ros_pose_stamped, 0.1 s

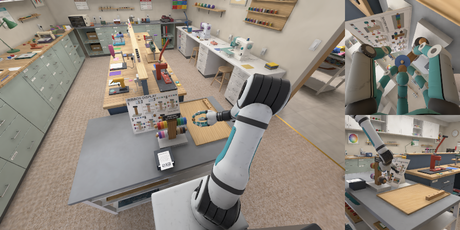R 532 -154 213, 51 72 -46, -81 58 1, 46, tips 0 -53 147, 50 -17 147, 11 17 150, 13 -17 94, -19 -5 150. Base. Camera 19 162 844, 67 -20 -71, -28 -96 0
pose: {position: {x: 0.5315, y: -0.1536, z: 0.2127}, orientation: {x: -0.388, y: 0.762, z: 0.241, w: 0.458}}
gripper: {position: 0.0465}
thumb: {thumb_x: 0.0000, thumb_y: -0.0529, thumb_z: 0.1469}
index: {index_x: 0.0503, index_y: -0.0166, index_z: 0.1466}
middle: {middle_x: 0.0107, middle_y: 0.0165, middle_z: 0.1496}
ring: {ring_x: 0.0125, ring_y: -0.0170, ring_z: 0.0936}
little: {little_x: -0.0193, little_y: -0.0051, little_z: 0.1499}
base: {forward: 0.0000, left: 0.0000, turn_left: 0.000}

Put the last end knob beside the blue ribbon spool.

pose: {position: {x: 0.5469, y: -0.1453, z: 0.1981}, orientation: {x: -0.384, y: 0.764, z: 0.239, w: 0.459}}
gripper: {position: 0.0449}
thumb: {thumb_x: 0.0000, thumb_y: -0.0534, thumb_z: 0.1471}
index: {index_x: 0.0506, index_y: -0.0166, index_z: 0.1466}
middle: {middle_x: 0.0080, middle_y: 0.0143, middle_z: 0.1484}
ring: {ring_x: 0.0126, ring_y: -0.0170, ring_z: 0.0933}
little: {little_x: -0.0166, little_y: -0.0036, little_z: 0.1482}
